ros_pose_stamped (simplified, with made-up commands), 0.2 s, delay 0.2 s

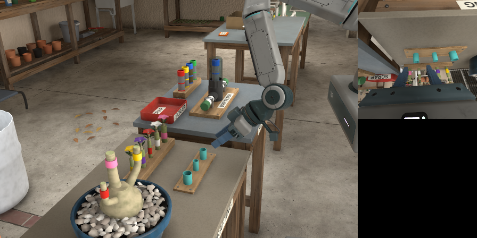R 508 59 84, 73 -10 -68, 14 99 0, 48. Base. Camera 436 1054 620, 17 -89 -42, -98 -17 -4
pose: {position: {x: 0.5076, y: 0.0588, z: 0.0844}, orientation: {x: 0.063, y: 0.913, z: -0.028, w: 0.401}}
gripper: {position: 0.0480}
base: {forward: 0.0000, left: 0.0000, turn_left: 0.000}

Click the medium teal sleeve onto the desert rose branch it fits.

pose: {position: {x: 0.5280, y: 0.0541, z: 0.0643}, orientation: {x: 0.063, y: 0.914, z: -0.028, w: 0.401}}
gripper: {position: 0.0384}
base: {forward: 0.0001, left: 0.0000, turn_left: 0.000}
